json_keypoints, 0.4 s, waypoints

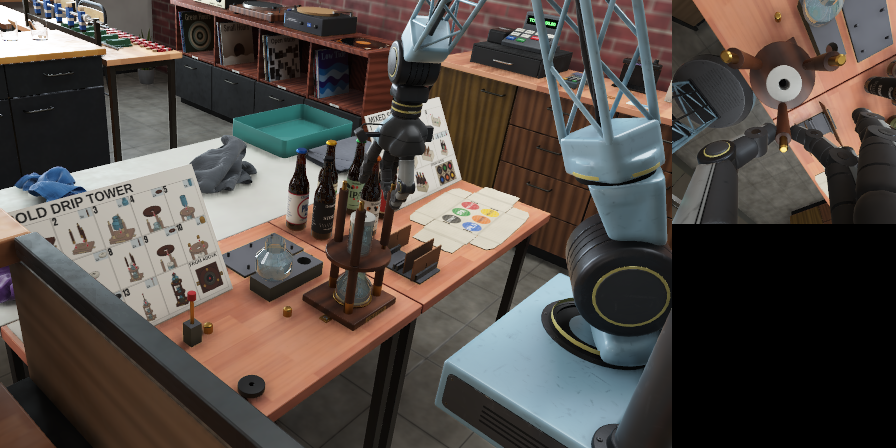R 553 -134 272, 2 -2 -100, 87 -49 2, 14, tips 0 -21 175, 30 97 176, 0 16 178, -30 94 176. Base. Camera -95 791 772, 58 -67 -46, -72 -69 10
{"arm": {"points": [551.3, -131.9, 392.0, 538.8, -125.8, 271.7, 568.0, -142.3, 272.5], "thumb": [0.0, -20.8, 175.0], "index": [30.3, 97.4, 175.7], "middle": [0.0, 16.1, 177.6], "ring": [-30.3, 94.1, 176.0]}, "base": [0.0, 0.0, 0.000]}

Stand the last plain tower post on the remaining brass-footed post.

{"arm": {"points": [552.1, -131.1, 388.0, 546.3, -126.6, 267.8, 561.1, -140.9, 268.3], "thumb": [0.0, -4.2, 167.9], "index": [30.3, 97.0, 175.8], "middle": [0.0, -11.3, 164.2], "ring": [-30.3, 94.2, 176.0]}, "base": [-0.2, 0.0, 0.000]}
